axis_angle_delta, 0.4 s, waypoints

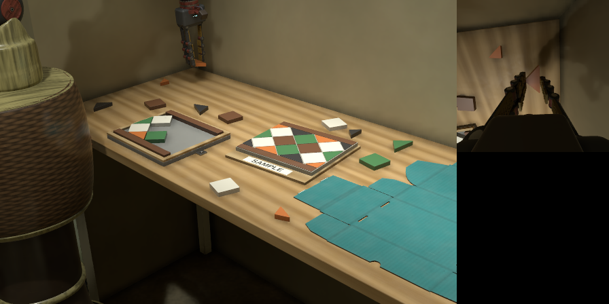R 708 332 88, 6 2 -100, 99 13 6, 33. Base. Camera -207 -1513 709, 44 79 -43, 86 -50 -5

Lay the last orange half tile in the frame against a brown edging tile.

position: -7.1 -13.1 0.6; rotation: -0.21 0.73 0.66 2.0; gripper: 2.3
base: 0.0 0.0 0.0
